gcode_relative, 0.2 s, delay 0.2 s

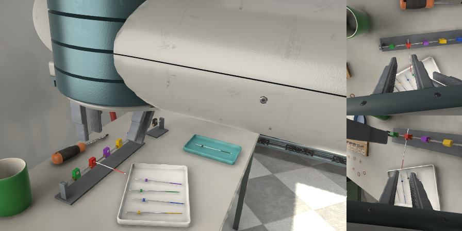R 641 -110 115, 9 59 -81, -8 -80 -59, 26. L 725 -48 145, -2 0 -100, -10 -99 0, 34. Camera 401 396 426, 26 -87 -41, -95 -30 5

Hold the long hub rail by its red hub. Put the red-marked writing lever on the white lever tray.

T1 G91 G1 X-0.1 Y1.9 Z-2.8 A1.1 B0.0 C0.0 S26.3
T2 G91 G1 X1.0 Y-1.2 Z-4.4
